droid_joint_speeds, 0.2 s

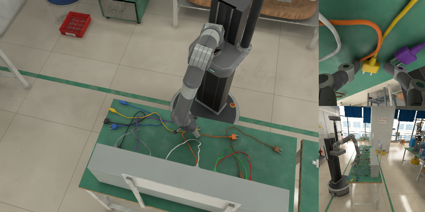R joints -23 53 -9 113 -133 -44 -72, 413 163 805, -35 14 -93, -39 -92 0, 46, tips 0 -36 176, 30 123 159, 0 34 178, -30 123 159. Torso joints 843. Base. Camera 1091 554 2471, -35 -35 -87, -64 77 -5

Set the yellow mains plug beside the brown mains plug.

[0.00, 0.00, 0.00, 0.00, 0.00, 0.00, 0.00, 0.71, 0.000, 0.013, -0.001, 0.000, 0.000, 0.000, 0.000, -0.013, 0.000, 0.000, 0.000, 0.000, 0.000, 0.000, 0.000, 0.00]
